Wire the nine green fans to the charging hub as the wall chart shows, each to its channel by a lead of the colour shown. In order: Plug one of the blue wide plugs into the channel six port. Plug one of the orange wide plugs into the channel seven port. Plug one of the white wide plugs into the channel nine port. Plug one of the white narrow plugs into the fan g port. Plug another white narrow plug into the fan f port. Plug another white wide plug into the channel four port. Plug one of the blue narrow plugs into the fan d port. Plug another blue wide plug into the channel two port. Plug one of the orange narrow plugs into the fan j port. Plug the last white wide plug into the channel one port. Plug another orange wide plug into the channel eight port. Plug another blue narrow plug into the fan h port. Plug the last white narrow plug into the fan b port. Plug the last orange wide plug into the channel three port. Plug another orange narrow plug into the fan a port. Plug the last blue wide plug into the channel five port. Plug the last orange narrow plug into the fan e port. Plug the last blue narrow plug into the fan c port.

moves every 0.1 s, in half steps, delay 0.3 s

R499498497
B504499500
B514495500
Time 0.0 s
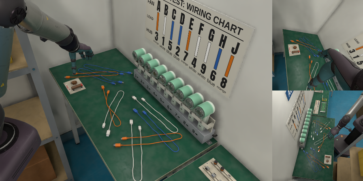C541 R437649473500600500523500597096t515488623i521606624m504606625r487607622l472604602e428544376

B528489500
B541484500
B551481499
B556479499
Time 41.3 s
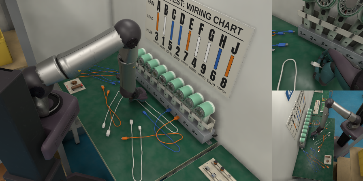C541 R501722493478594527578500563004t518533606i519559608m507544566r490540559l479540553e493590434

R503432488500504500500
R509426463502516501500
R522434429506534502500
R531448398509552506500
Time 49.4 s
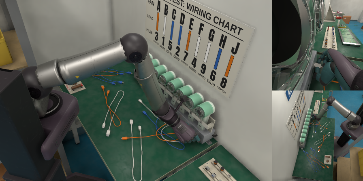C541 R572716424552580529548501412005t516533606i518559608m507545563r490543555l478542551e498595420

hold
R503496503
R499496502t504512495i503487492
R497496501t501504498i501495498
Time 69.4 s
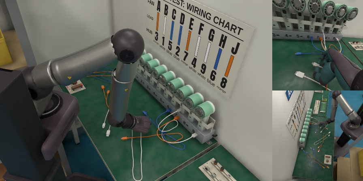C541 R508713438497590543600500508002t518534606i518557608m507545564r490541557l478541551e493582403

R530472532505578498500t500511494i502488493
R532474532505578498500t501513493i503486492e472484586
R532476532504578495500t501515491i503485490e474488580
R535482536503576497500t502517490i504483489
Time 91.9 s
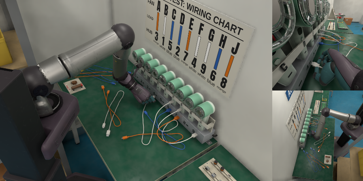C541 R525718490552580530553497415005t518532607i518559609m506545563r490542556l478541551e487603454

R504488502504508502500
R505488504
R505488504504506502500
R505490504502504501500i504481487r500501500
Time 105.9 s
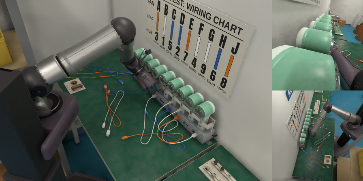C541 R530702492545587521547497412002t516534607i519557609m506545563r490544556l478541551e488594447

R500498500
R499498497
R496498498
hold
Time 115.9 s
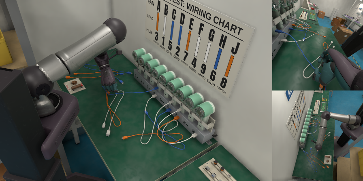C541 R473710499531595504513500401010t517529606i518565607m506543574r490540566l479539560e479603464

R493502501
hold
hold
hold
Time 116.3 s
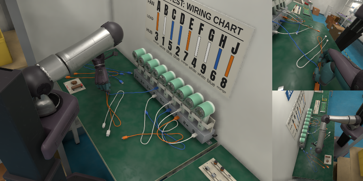C541 R465713503526596501506499400010t517529606i518565607m506543574r490540566l479539560e476609469

R508506490502502501500
R518514482
R526524474502504501500
R526530474500504500500
R518532482
R511530489e508528497
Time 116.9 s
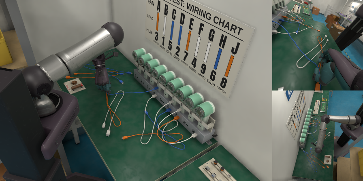C541 R466714502526597501505500400010t517529606i518565607m506543574r490540566l479539560e477609468

R504520495e505522498
Re503512499
hold
hold
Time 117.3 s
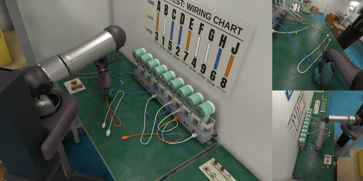C541 R469719499526597501503500400010t517529606i518565607m506543574r490540566l479539560e478612467

Rt500505500i500496500
hold
Ri500495500
Rt500502500i500495500
Ri501495500
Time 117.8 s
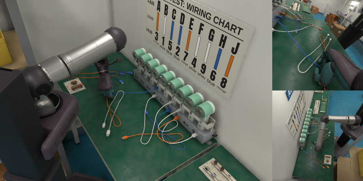C541 R469721499526597501503500400009t517530606i518564607m506543574r490540566l479539560e479614466

Rt500497500i501495500
Rt500496500i501495500
Ri500495500
Ri500495500
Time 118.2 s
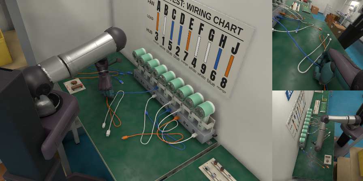C541 R469721499526597501503500400002t517534606i518558608m506543574r490540566l479539560e479614466

Rt500505498i500497498r500500499l500500499
Rt500505500i501496499r499500500l500499500
Ri501496499r499500500
Rt500504501r500500501
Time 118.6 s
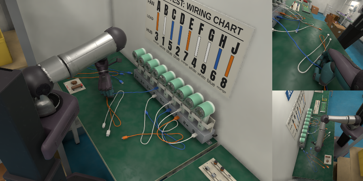C541 R469721499526597501503500400003t517531606i519553608m506543574r490540566l479539560e479614466

Rt500505500i500497499
hold
Rt500502499
Rt501509495i502491494m500500499r500500498l501501498
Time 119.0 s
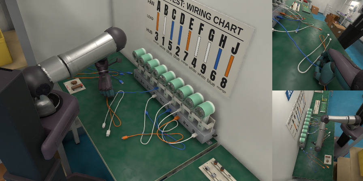C541 R469721499526597501503500400000t517535607i520550608m506543574r490540566l478539560e479614466

Rt502515490i503486489m500500497r500500497
Rt503519488i504483487l501501497
Ri504484487m500500497r500500497
R500496500m500500497r500500497l501500498
R498484499m500500497r500500497l500500498
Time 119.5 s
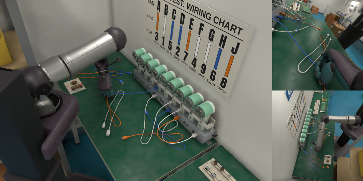C541 R469721499526597501503500400000t517537606i520549607m506543572r490540564l479539558e479614466

R497468501m500500497r500500497l500500498
R497454503m500500497r500500497l500500498
R500448504500502500500m500500497l500501498
R510448508500506500500m500500497r500501497l500501498
R523454512500514500500m500500497l500501498
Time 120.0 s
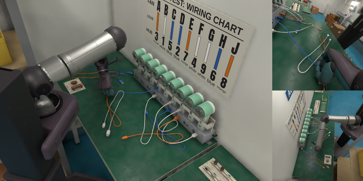C541 R469719499526597501503500400000t517538606i520549607m506544568r490540561l479540555e479612466

R544468518500522500500m500501498l500501498
R559486520500528500500r500501499
R562506519500528500500m500501499l500501499
R554524516500524500500r499501499
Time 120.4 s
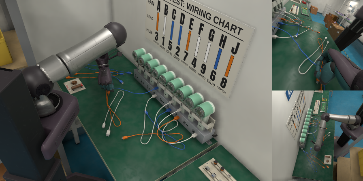C541 R470711500526597500500500400000t517538606i520549607m507544564r490541558l479541552e479607465

R537536511r499501499
R520540508r499501499
R509530504
Rr500501500
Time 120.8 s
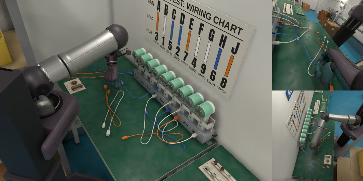C541 R480710503526597496485500401000t517538606i520549607m507545563r490542557l478542551e481610464

hold
hold
hold
R499504497
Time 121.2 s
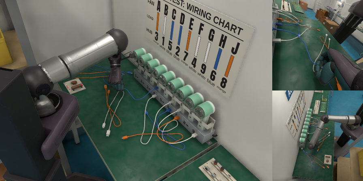C541 R483716504525597495482500402000t517538606i520548607m507545563r490542556l478542551e480615465

R498510499i504485488
R498516499t502510493i502493493m500500502r500499502l500499501
R498516499t501505497i500501498m500499507r500498506l501499503
R499512497t500487500i498518501m500500507r500498505l501497506
Rt498474504i495531503m500499509r500499507l501498507
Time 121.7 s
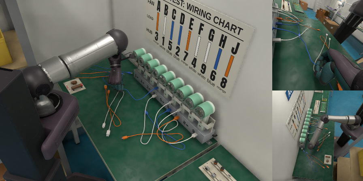C541 R483716504526597495482500402000t517538606i520548607m507545563r490543556l478542551e480615465

Rt498471504i496533503r500499505
Rt498484503i497517502r500499503
Rt499496501i499504501r500500502l500500501
Rt500502500i500497501l500500501
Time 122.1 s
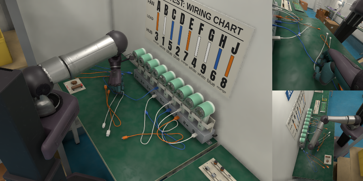C541 R482719504526597495482500402012t517528607i518565608m507544570r490541562l479539556e480617466

hold
R501496498i500499500
R501482498
R501464498
R498452499
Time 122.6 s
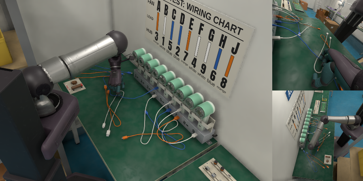C541 R483719504526597495482500402034t515513609i515581611m507543574r490540566l478539560e480617466

R498450499
R498462499
hold
hold
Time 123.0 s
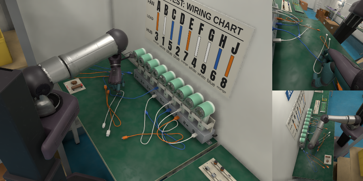C541 R483715504526597495482500402034t515513609i515580611m507543574r490540566l478539560e481614465

hold
hold
R499498502500488500500t501505497i501494497
R498500506500472500500t501507499i500498500
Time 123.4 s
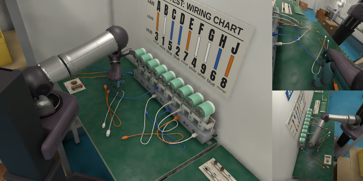C541 R483710504526597495482500402034t515513609i515580611m507543574r490540566l478539560e481611464

R496502509500448500500t500508498i501493498m500500498r500500498l501500498
R494502515501430498500t500505499i501493499m500500501r500500499l501500500
R495502517501416498500i501492498r500499500
R496502520501408498500t501501499r500500501l500500501e491468501
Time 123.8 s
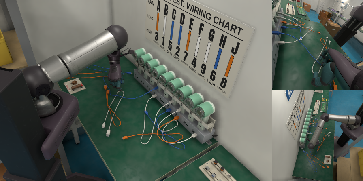C541 R483710505526597498491500400027t516518608i516577609m507543574r490540566l478539560e480610464

R495502522500406500500t501501500
R495502524500404500500
R495502524502404501500t500500499i500498499m500500499
R495504522503404499500t500507498i501492497m500500497r500500498l500500498
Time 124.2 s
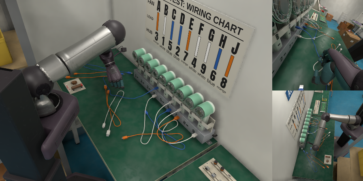C541 R482711509525596510537500407019t516522606i517569608m507543575r490540566l479539560e478606466

R495502522503406499500t500502500i500500501m499500500r501500500l501500500
R495502522501406498500t500504499i500498499m500500499r500500499l500500499
R495502524500406500500t500498501i499504502m500500502r500500501l500500501e515468469
R497502524500404500500m500500501
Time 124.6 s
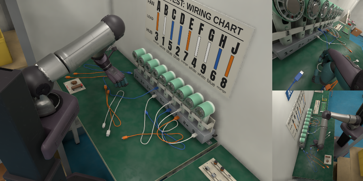C541 R481711513516596522580500439013t517526605i518564606m507543573r490540565l479539559e478600464

R497502524502404501500t500498501
R497502524502404501500i500501500
R497504524502406501500
R497502523502410501500
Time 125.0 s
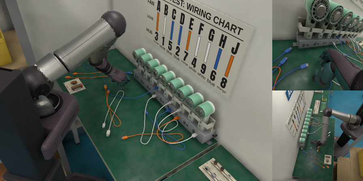C541 R480712518503596526599500489015t517525606i517568608m506543574r490540566l479539559e479594460

R497502518502426501500e531498456
R497500512502442501500e525502465
R500500506502466501500
hold
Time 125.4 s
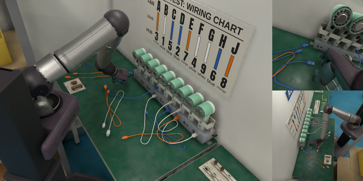C541 R479713522489596524592501540016t517525606i517568608m506543574r490540566l479539560e482590454

hold
R500498500
R500498500
hold
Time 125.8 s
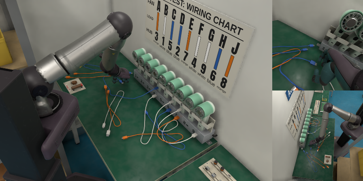C541 R479713523484596522582501558016t517525606i517568608m506543574r490540566l479539560e485590449

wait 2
R502508512
R503520525
R504532532
R502538531501500498500
R502536520
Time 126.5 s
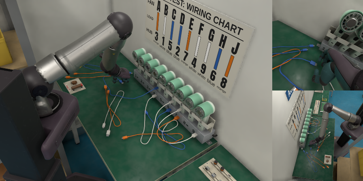C541 R479713524484596522582501557016t517525606i517568608m506543574r490540566l479539560e485591449

R500532511
hold
R500510500
hold
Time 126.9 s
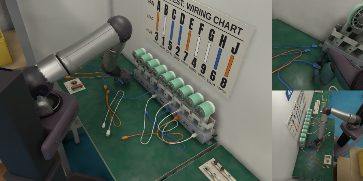C541 R479719529484596522582500557016t517525606i517568608m506543574r490540566l479539560e485597454

hold
hold
Rt501505500i501495500
hold
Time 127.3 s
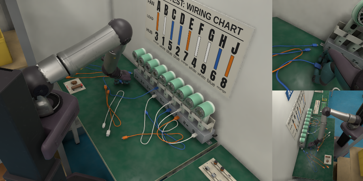C541 R480722530484596522582500557016t517525606i517568608m506543574r490540566l479539560e485599455

Ri500495500
Rt500502500i500495500
R499500497i500495500
Rt500502500i501495500
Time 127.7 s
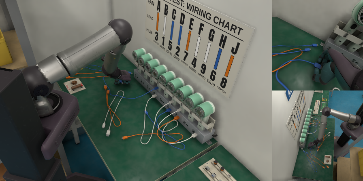C541 R480722530484596523582500557010t518529606i518564608m506543574r490540566l479539560e485599455

Rt500503500i501495500
Rt500500499i500499499
Rt500506497i501494496m500500498r500500499l500500499
R498500499t501513493i502488492m500500497r500500497l501500497
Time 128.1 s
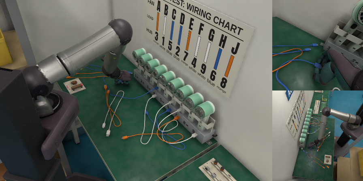C541 R480722530484596523582500557006t518531607i518560608m506543574r490540566l479539560e485599455

Rt502517491i503484490m500500497
Rm500500497r500500497
Rt501515492i503484491m500500497r500500497l501500497
Rt501511495i502488493m500500497
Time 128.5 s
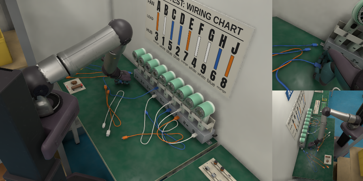C541 R480722530484596522582500557004t518532606i518559608m506543572r490540564l479539558e485600455

Rt500507497i500491496m500500497r500500497
Rm500500497r500500497l500500498
Ri499491495m500500497l500500498
Rt501508496i501490494m500500497r500501497l500501498
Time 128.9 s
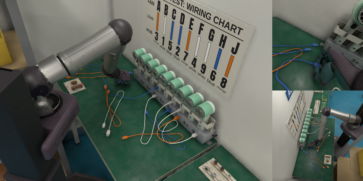C541 R480722530484596523582500557003t518533606i521559608m506543569r490540561l480539555e485600455

R499496497t502511494i503487492
R499482497500498500500t502513493i503486491m500501498l500501499
R496466498500492500500t501512494i502486492r499501499l500501499
R491466496500476500500t500507497i499491495m500501498
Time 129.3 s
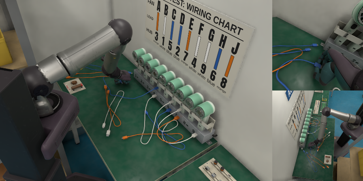C541 R480722530484596523582500557004t518533607i518559609m506543565r491540558l479540552e485599455

R483476495500458500500m500501499r499501499l500501499
R477490493500444500500t502507496r500502499
R477494493502438501500
R477498493502436501500t501508495i502490494
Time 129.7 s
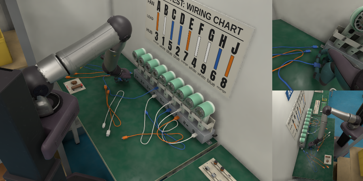C541 R479718529483596521578500563004t517533607i522558609m506544563r490541557l479541551e485596454

R477498493502436501500t500510494i502489493
R475500492500436500500t500509495i502490494
R475500492500436500500t500510495i502489494
R474500494500436500500t500512493i503487492
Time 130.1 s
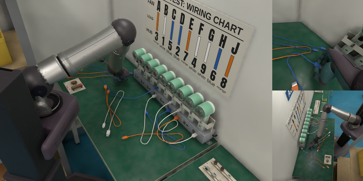C541 R475717528477596514552500586005t519532607i518559608m506545562r490543556l478541551e489596448

R477500493500438500500t500510495i502489494
R485506494499444502500t500509495l500501500
R497514497501452503500i501490495
R515520500501468503500t500507496i502491495
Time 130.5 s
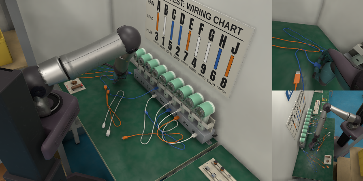C541 R470717527473596505518500598005t519533607i519559608m506545562r490543556l478541551e493600442

R530520501e509536495
R536514502500494500500e504524500
R534508501
R523502501
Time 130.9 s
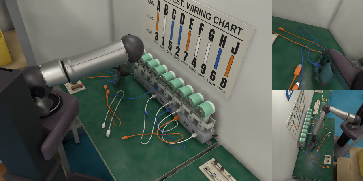C541 R471720527472596498493500600005t519533607i519559608m506545562r490543556l478542551e496607439

R513500499
hold
hold
hold
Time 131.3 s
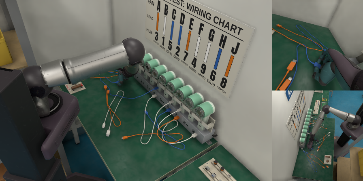C541 R476721527472596497491500600005t519532607i519559608m506545562r490543556l478542551e497611438

hold
Rt499506497i501493497
Rt500502499i501498499
Rt500499500i500501500
Rt501496501i500503500
Rt500494500i499505499
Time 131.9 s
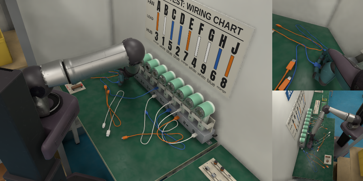C541 R476721527472596497491500600005t519532607i518559608m506545562r490543556l478542551e497611438

Rt499491501i499510499m500499505r500498504l500498503
Rt498494500i499507499m500498507r500499504l501497505
Rt498499499i499504500m500499508r500498507l501498506
Rm500500506
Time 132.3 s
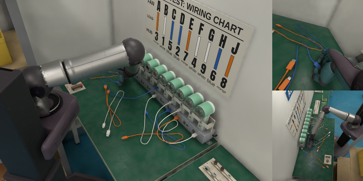C541 R476721527472596497491500600012t519528607i518563608m506545563r490543556l478542551e497611438

Rm500500505r500500503l500500503
R498496499m500500503r500500502
R498478499500502500500r500500502l500500502
R498460499500510500500
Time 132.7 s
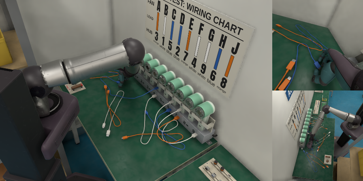C541 R476721527472596497491500600017t517525607i517569608m506544572r490541563l479540557e497611438

R496458498500532500500r500500502
R494468500500558500500l501499501
R490478498501578503500
R490484498501590503500
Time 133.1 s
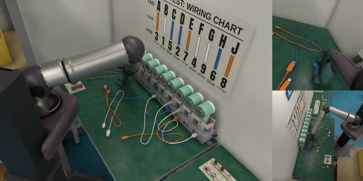C541 R476718527472596498494500600016t517525606i517569608m506543574r490541565l478540559e496608438

R491486496501596503500
R493488497500598500500e445450566
R493490497500598500500e443464572
R491492496500598500500e442478574
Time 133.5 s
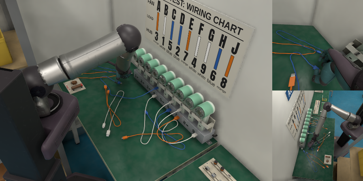C541 R475714528472595511536500593016t517525606i517569608m506543574r490541566l479539560e493598440

R488494497500598500500e444492574
R488498497500598500500e446506573
R486500498500598500500e449518572
R486502498500598500500e452530569
